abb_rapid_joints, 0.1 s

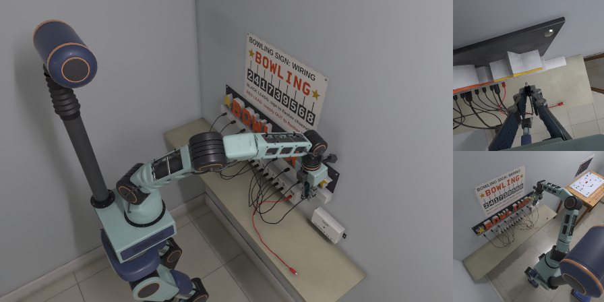R joints 62 44 50 80 -32 62 -10, 560 -293 235, 17 0 -99, 1 -100 0, 13. Torso joints 375. Base. Camera -145 -784 1205, 41 60 -68, 83 -56 1
MoveAbsJ [61.8,43.8,50.2,80.2,-32.1,62.1,-10.4], vmax, fine, tool0;
g_MoveTo 12.7;
Set_torso [374.7];
Set_base [0.0,0.0,0.0];

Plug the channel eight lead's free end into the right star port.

MoveAbsJ [61.7,43.8,50.1,80.1,-32.1,61.7,-10.1], vmax, fine, tool0;
g_MoveTo 0.3;
